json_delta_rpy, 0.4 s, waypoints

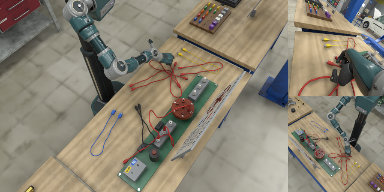R 407 161 844, -11 23 -97, 76 65 7, 12, tips 17 28 107, 17 66 108, 7 43 74, -10 40 66, -21 39 60. Base. Camera 871 -848 2181, -29 44 -85, 87 49 -5

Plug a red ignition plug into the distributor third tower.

{"arm": {"position": {"x": 16.9, "y": 15.1, "z": -28.3}, "rotation": {"roll": 4.1, "pitch": 3.6, "yaw": 0.2}, "grip": 0.13, "thumb": {"thumb_x": -0.3, "thumb_y": -0.6, "thumb_z": 0.4}, "index": {"index_x": -0.2, "index_y": 0.0, "index_z": 0.1}, "middle": {"middle_x": 0.0, "middle_y": 0.1, "middle_z": -0.6}, "ring": {"ring_x": -0.1, "ring_y": 0.4, "ring_z": -0.1}, "little": {"little_x": 0.6, "little_y": -0.1, "little_z": -0.2}}, "base": {"forward": 0.0, "left": -0.1, "turn_left": 0.0}}
